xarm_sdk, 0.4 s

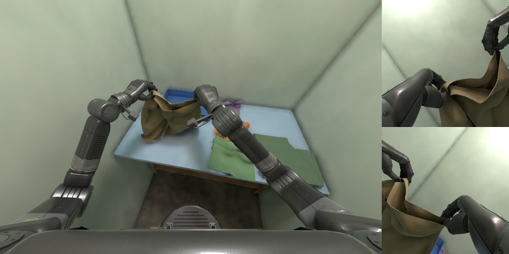R 524 -26 316, 67 23 -70, 67 22 71, 0, tips 11 50 120, 21 52 124, 4 58 127, -12 50 122, -28 51 109. L 559 172 312, 61 -35 -71, -62 35 -71, 0, tips 17 -47 121, 20 -62 126, 4 -57 124, -13 -54 122, -28 -56 109. Base. Head 0 50. Camera 70 1 666, 64 0 -77, 0 -100 0
right.set_servo_cartesian([524.3, -26.5, 315.7, 134.6, 0.0, 108.7])
right.set_gripper_position(0)
right.move_thumb(10.9, 49.7, 120.2)
right.move_index(21.1, 51.9, 124.5)
right.move_middle(3.7, 57.9, 126.9)
right.move_ring(-12.3, 49.6, 121.7)
right.move_little(-27.7, 51.3, 109.4)
left.set_servo_cartesian([559.0, 172.3, 311.7, -135.1, -0.2, -119.6])
left.set_gripper_position(0)
left.move_thumb(16.8, -46.7, 121.2)
left.move_index(19.7, -61.9, 126.0)
left.move_middle(3.8, -57.3, 124.4)
left.move_ring(-12.7, -54.0, 121.8)
left.move_little(-27.6, -55.7, 109.4)
base.move(0.0, 0.0, 0.0)
head.move(0.1, 50.0)

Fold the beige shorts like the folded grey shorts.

right.set_servo_cartesian([538.9, -32.5, 361.4, 131.0, -0.1, 107.8])
right.move_thumb(19.2, 71.3, 108.6)
right.move_index(19.5, 37.0, 117.3)
right.move_middle(4.6, 46.1, 120.1)
right.move_ring(-12.3, 49.9, 121.7)
right.move_little(-27.6, 51.3, 109.4)
left.set_servo_cartesian([576.4, 169.9, 356.7, -131.0, -0.2, -120.0])
left.move_thumb(19.1, -69.0, 109.2)
left.move_index(19.5, -41.0, 117.6)
left.move_middle(4.3, -51.3, 121.5)
left.move_ring(-12.6, -53.4, 121.8)
left.move_little(-27.6, -55.1, 109.4)
base.move(-0.1, -0.2, 0.0)
head.move(0.2, 50.0)
